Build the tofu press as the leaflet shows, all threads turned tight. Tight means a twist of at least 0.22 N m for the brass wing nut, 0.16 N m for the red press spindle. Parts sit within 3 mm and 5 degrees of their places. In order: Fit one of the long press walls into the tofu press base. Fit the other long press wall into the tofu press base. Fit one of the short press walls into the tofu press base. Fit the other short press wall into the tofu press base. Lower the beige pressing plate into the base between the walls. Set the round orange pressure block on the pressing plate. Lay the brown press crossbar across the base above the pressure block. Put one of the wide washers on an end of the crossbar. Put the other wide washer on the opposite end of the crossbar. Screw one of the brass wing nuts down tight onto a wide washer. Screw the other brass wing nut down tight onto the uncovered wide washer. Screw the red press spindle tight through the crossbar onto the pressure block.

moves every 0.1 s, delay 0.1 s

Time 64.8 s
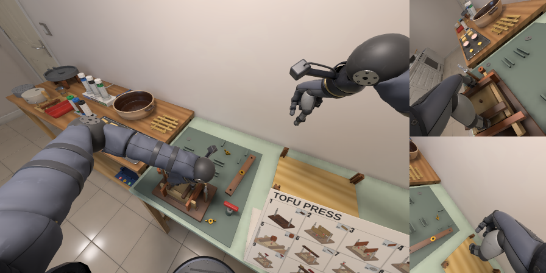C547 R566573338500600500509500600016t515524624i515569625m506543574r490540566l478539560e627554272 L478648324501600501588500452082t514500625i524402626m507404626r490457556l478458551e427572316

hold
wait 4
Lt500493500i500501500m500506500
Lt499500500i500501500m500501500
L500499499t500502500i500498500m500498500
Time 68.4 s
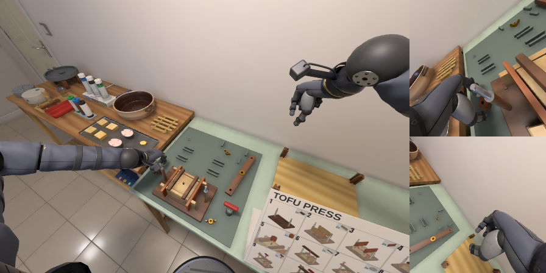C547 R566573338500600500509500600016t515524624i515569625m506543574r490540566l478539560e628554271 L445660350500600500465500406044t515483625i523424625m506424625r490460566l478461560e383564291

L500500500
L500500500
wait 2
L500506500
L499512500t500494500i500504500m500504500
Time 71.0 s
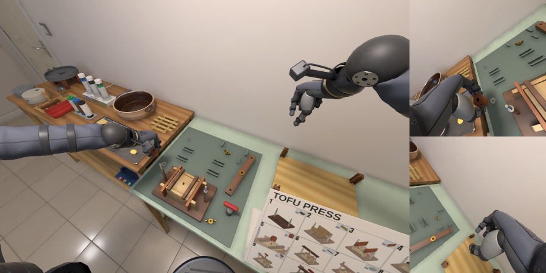C547 R566574338500600500509500600016t515524624i515569625m506543574r490540566l478539560e628554271 L446628349500600500465500406022t515471625i524434625m506434625r490459558l479460552e377552283

L529481477500503500500r499499499l500499499e504494505
L537502471500504500500e510502514
L539515470500505500500e515505521
L538524470499505500500r500499499
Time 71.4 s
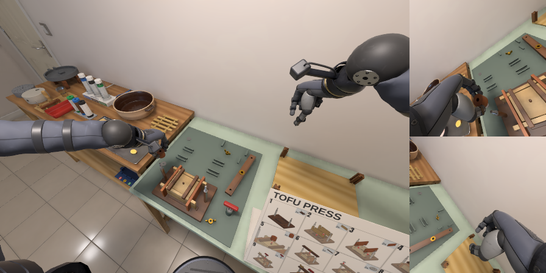C547 R566573338500600500509500600016t515524624i515569625m506543574r490540566l478539560e627554272 L460624338500600500460500409022t515471625i524435625m506434625r490458557l478458551e379549287

L537525470499504500500
L535527472500504500500
L530528477500504499500
L519529485
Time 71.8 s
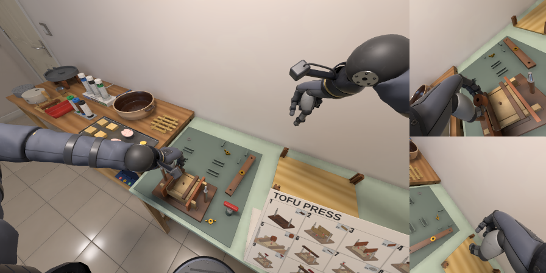C547 R566573338500600500509500600016t515524624i515569625m506543574r490540566l478539560e627554272 L474634328500600500455500411022t515471625i524435625m506434625r490458556l478458551e386555295

L509527492e512516509
L503517496e508509505
Le503504501
hold
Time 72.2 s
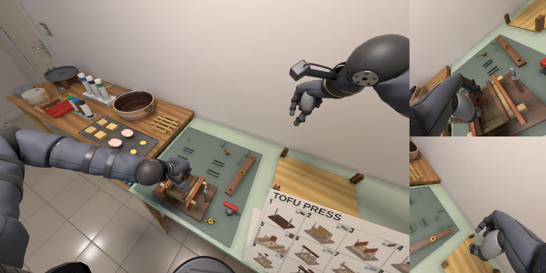C547 R566573338500600500509500600016t515524624i515569625m506543574r490540566l478539560e627554272 L478643324500600500454500411022t515471625i524435625m506434625r490458556l478458551e392562300

hold
hold
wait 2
L500500499501500501500
L499502498502500501500
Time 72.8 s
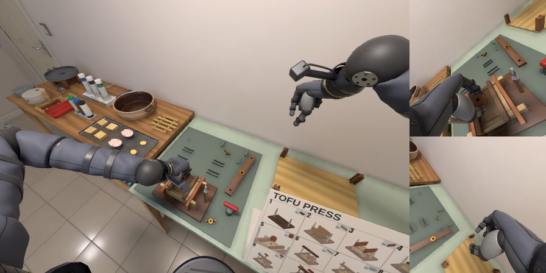C547 R566574338500600500509500600016t515524624i515569625m506543574r490540566l478539560e627554272 L478643324500600500454500411022t515471625i524435625m506434625r490458556l478458551e392563300

L499504498
L499504499501500501500
L500503500
L500504500
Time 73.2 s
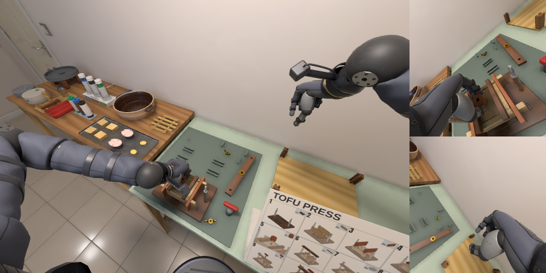C547 R566574338500600500509500600016t515524624i515569625m506543574r490540566l478539560e627554272 L477644324499600502454501411022t515471625i524435625m506434625r490458556l478458551e392564300

L500505500
L500505500
L500505500
L500504500
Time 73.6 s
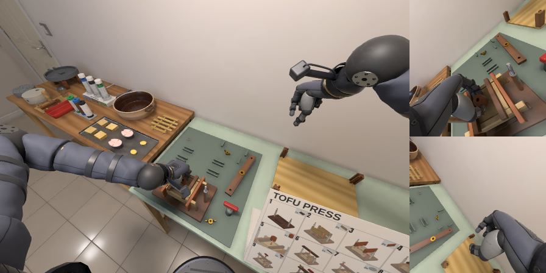C547 R566574338500600500509500600016t515524624i515569625m506543574r490540566l478539560e627554272 L477646324499600502454501411022t515471625i524435625m506434625r490458556l478458551e392565300

L500503500
hold
L500500500
hold
hold
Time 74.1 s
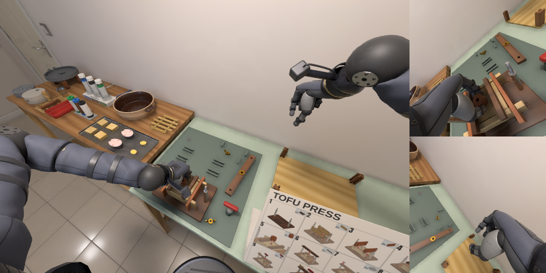C547 R566574338500600500509500600016t515524624i515569625m506543574r490540566l478539560e627554272 L478647324499600502454501411022t515471625i524435625m506434625r490458556l478458551e393566300

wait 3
Lt502489497i499505499
L500499500t501495499i499502499m500503499
Lt500501500i500499500m500499500
L501496501t500502500i500498500m500498500
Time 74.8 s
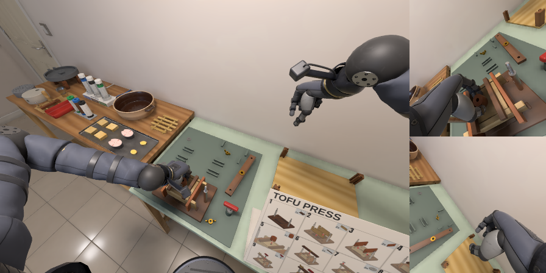C547 R566574338500600500509500600016t515524624i515569625m506543574r490540566l478539560e627554272 L478647324499600502454501411022t515472625i524435625m506434625r490458556l478458551e393566300

L505483502t500503500i500497500m500497500
L511472503500502500500t500503500i500496500m500496500
L519478505501511500500t500507500i500494500m500493500r500502502l500501502
L525492507503522501500i500495500m500495500r500502506l501503503e513485512
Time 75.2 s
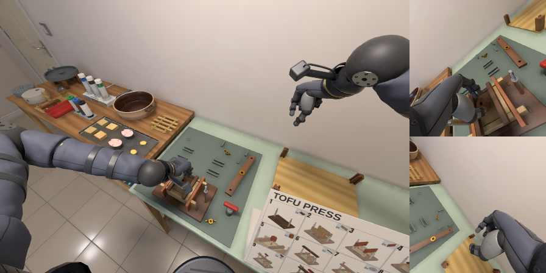C547 R566574338500600500509500600016t515524624i515569625m506543574r490540566l478539560e628554272 L480640325499600502453501412029t515475625i524431625m506431625r490458556l478458551e393562301

L531502509503528501500t500504500r500500505l500502505
L535508511503529501500r500500503l500501503
L538510512503529500500r500500502l500500502
L540511511503529500500r500500502l501500502e539488521
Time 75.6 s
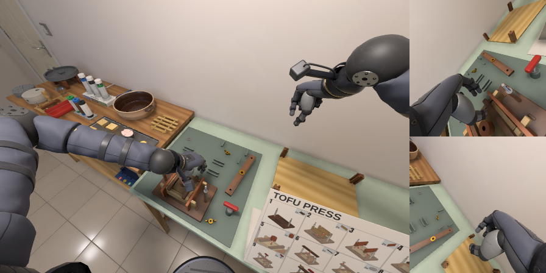C547 R566573338500600500509500600016t515524624i515569625m506543574r490540566l478539560e627554272 L493640329499600506424503435039t515480625i524427625m506426625r490459561l478461555e402557308

Re500500500 L540512511503529501500r500500502e550480522
L540512511504530501500r500500502e559475520
L540512512504530500500r500500502l500500502e572470516
L539511512503528500500r500500502
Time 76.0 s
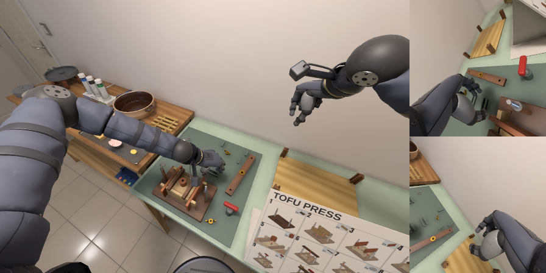C547 R566573338500600500509500600016t515524624i515569625m506543574r490540566l478539560e628554272 L510645334501599511403504474039t515480625i524427625m506426625r490459563l479461557e423549317

L532508510503523500500l500500502
L525506506502518500500r500501501e545497499
L521505505501516500500e528508499
L521507506501517500500e525514499
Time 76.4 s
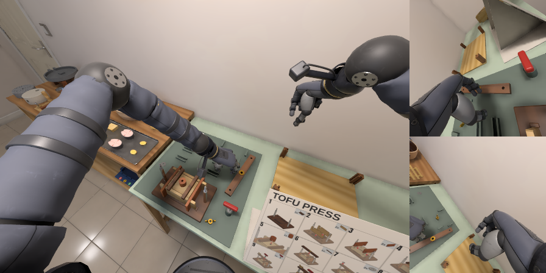C547 R566574338500600500509500600016t515524624i515569625m506543574r490540566l478539560e627554272 L523649339505599515401504509039t515480625i524427625m506426625r490459566l478461559e450541319

L529510508502522500500e530524498
L536512510503527500500e533533495
L535514510504528501500
L527515509504524501500e528544491
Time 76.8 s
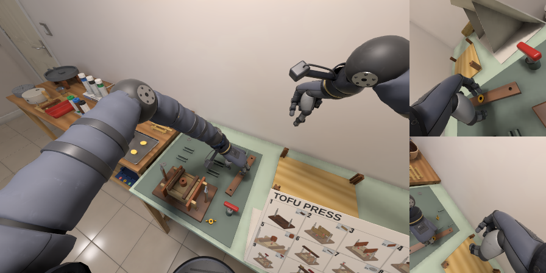C547 R567573338500600500509500600016t515524624i515569625m506543574r490540566l478539560e628554272 L537653343510598515409503541039t515480625i524427625m506426625r490460566l479461560e465550318

L518519506502514500500e517544490
L508521504e510535491
L503513502e505519495
hold
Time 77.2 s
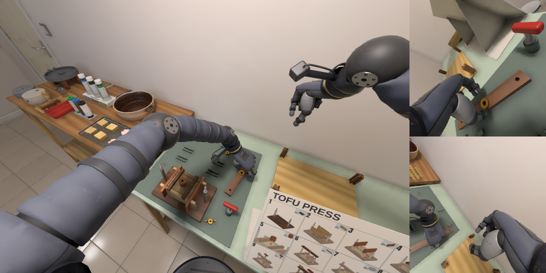C547 R566574338500600500509500600016t515524624i515569625m506543574r490540566l478539560e627554272 L545661345512598515421500561039t515480625i524427625m506426625r490460566l479461560e474568314

hold
hold
hold
hold
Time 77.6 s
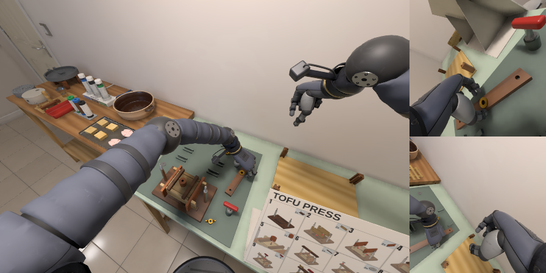C547 R566574338500600500509500600016t515524624i515569625m506543574r490540566l478539560e627554272 L545662346512598515420500560039t515480625i524427625m506426625r490460566l479461560e474570314

hold
L500500500
hold
hold
L499505499
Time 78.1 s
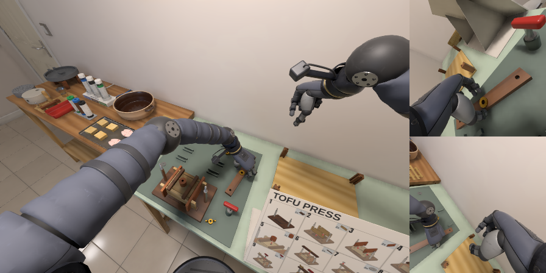C547 R566574338500600500509500600016t515524624i515569625m506543574r490540566l478539560e627554272 L545662346512598515420500560039t515480625i524427625m506426625r490460566l479461560e474569314

L498510499500500499500t500495500i500504500m500504500
L499511500t500494500i500505500m500505500
L500508501t500494500m500505500e499512497
L500505500t500495500i500505500m500505500
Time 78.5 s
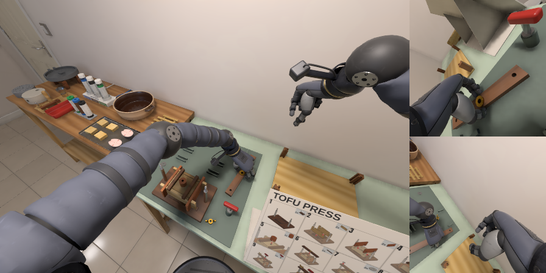C547 R566574338500600500509500600016t515524624i515569625m506543574r490540566l478539560e627554272 L545666346513598515420501560031t515476625i524430625m506430625r490460566l479461560e474573313

Lt500500499i500505500m500505500
L500500500t500496499i500502500m500502499
Lt501488497i499504499m500504498r500499498l500500498
Lt502480495i499505498m500505497r500500497l501500497
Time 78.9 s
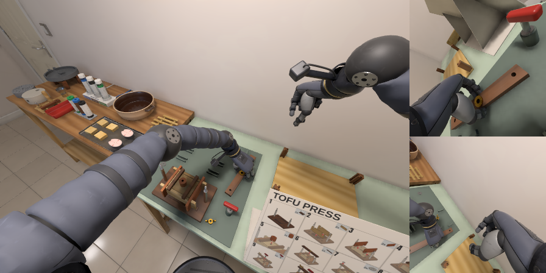C547 R566574338500600500509500600016t515524624i515569625m506543574r490540566l478539560e627554272 L545667346513598515420501560029t515477625i524433626m506432625r490460566l479461560e473575313

Lt502481495i499507498m500507497
Li499508497m500508497r500500497l501499497
Li499509498r500500497
L500497500l500500498
L498485499r500500497l500500498e489486507
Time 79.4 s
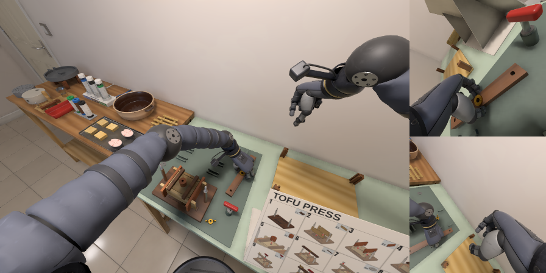C547 R566574338500600500509500600016t515524624i515569625m506543574r490540566l478539560e627554272 L545667346513598515420501560027t515474624i524432625m506432625r490460562l479460555e474575313

L494472499500499500500e479475513
L487465497500493500500r500499497l500499498e466466517
L479466494499486500500e458462516
L473469491499479500500e456458512
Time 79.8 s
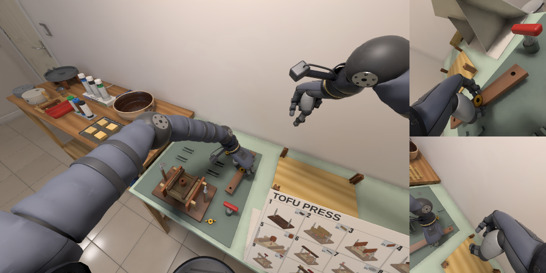C547 R566574338500600500509500600016t515524624i515569625m506543574r490540566l478539560e627554271 L542657345512598516418501557027t515474624i524432625m506432625r490460559l479460553e465565317

L470474489499475500500r499499498l500499498
L467477487498473499500
L464479487498472500500
L463479488498472500500r500498499
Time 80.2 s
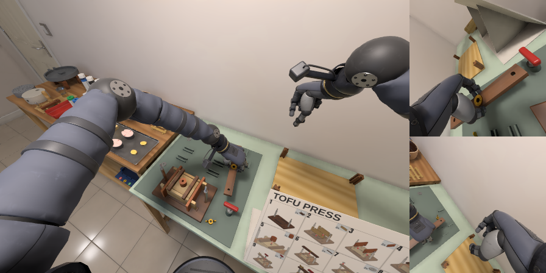C547 R566574338500600500509500600016t515524624i515569625m506543574r490540566l478539560e628555271 L530646341507598518403502525027t515474624i524432625m506432625r490458556l478459551e449546320

L463479488498472500500
L466481489499474500500e487464489
L468482491499476501500e481475490
L467483490499476501500e476482491
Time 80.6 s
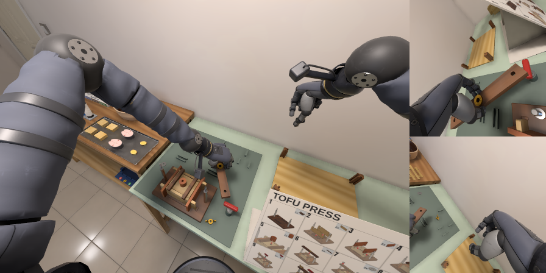C547 R566574338500600500509500600016t515524624i515569625m506543574r490540566l478539560e627554272 L514637336500598518401503484027t515474624i524432625m506432625r490457556l478459551e442527316

L465481490499475500500e470484490
L464479489499473500500e463490489
L463478489498472501500e458497488
L464480489498472501500e456505489
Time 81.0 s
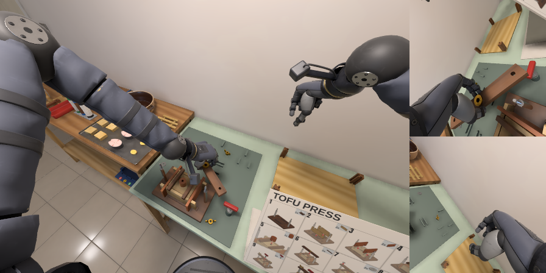C547 R566574338500600500509500600016t515524624i515569625m506543574r490540566l478539560e627554271 L499628331494599515414503448027t515474624i524432625m506432625r490457556l478459551e428521311

L466483490499472500500e458514490
L469490491499474500500e463521492
L472499492499478500500e471525494
L480510495499485501500e480529499
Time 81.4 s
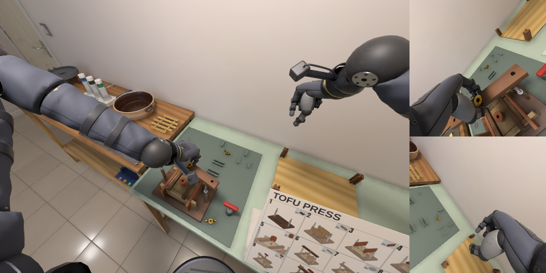C547 R566574338500600500509500600016t515524624i515569625m506543574r490540566l478539560e628554272 L484621327489599509442501418027t515474624i524432625m506432625r490457556l478459551e410526307

L489521497e488533503
L496521499500499500500e494529503
hold
hold
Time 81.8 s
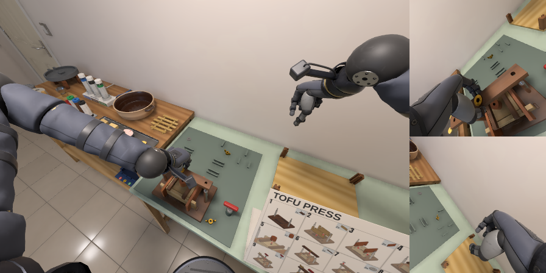C547 R566573338500600500509500600016t515524624i515569625m506543574r490540566l478539560e627554272 L478628324487599506454500411027t515474624i524432625m506432625r490457556l478459551e403538307

L500499500
hold
L500500500
hold
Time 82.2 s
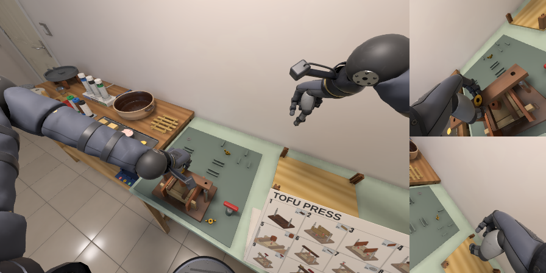C547 R566573338500600500509500600016t515524624i515569625m506543574r490540566l478539560e627554272 L478628325488599507453500411027t515474624i524432625m506432625r490457556l478459551e403539307

hold
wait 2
L500500499501500500500
L499501498501500499500e494509498
L499502498e490514497
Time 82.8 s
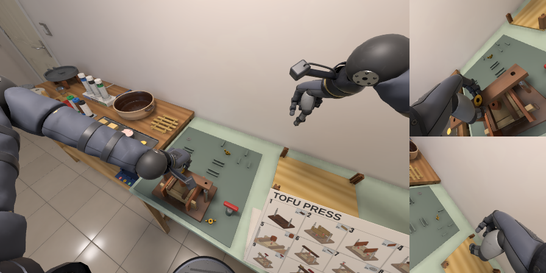C547 R566573338500600500509500600016t515524624i515569625m506543574r490540566l478539560e627554272 L478628325488599507454501411027t515474624i524432625m506432625r490457556l478459551e403539307

L499503499e493512498
L500503500e496510499
L500504500e496510499
L500504500e497510499
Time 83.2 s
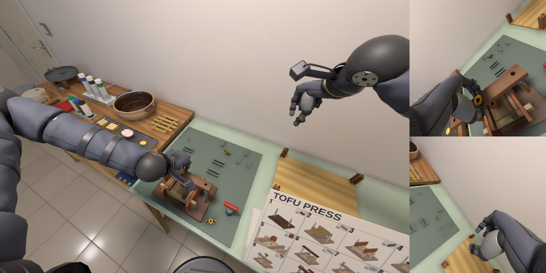C547 R566574338500600500509500600016t515524624i515569625m506543574r490540566l478539560e628554272 L478630324488599507453501412027t515474624i524432625m506432625r490457556l478459551e400546306

L500504500e498510499
hold
hold
hold
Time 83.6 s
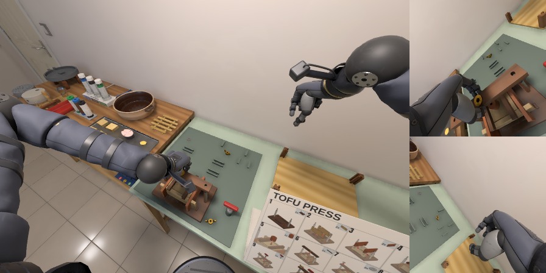C547 R566574338500600500509500600016t515524624i515569625m506543574r490540566l478539560e627554272 L477632324488599507453501411027t515474624i524432625m506432625r490457556l478459551e399548306

hold
hold
hold
L500500499500500499500
L500501499
